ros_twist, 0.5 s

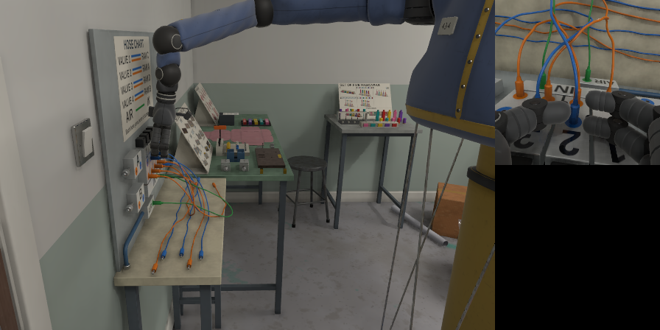R 864 -467 238, 14 -10 -99, 16 98 -8, 14, tips 0 -19 158, 15 18 160, -15 17 160. Base. Camera 870 772 606, -22 -92 -32, -97 23 1

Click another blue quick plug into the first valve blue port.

twist: {linear: {x: -0.024, y: 0.126, z: -0.009}, angular: {x: 0.04, y: 0.00, z: 0.67}}
gripper: {position: 0.014}
thumb: {thumb_x: 0.000, thumb_y: 0.000, thumb_z: 0.000}
index: {index_x: 0.000, index_y: 0.000, index_z: 0.000}
middle: {middle_x: 0.000, middle_y: 0.000, middle_z: 0.000}
cmd_vel: {linear: {x: 0.000, y: 0.000}, angular: {z: 0.000}}
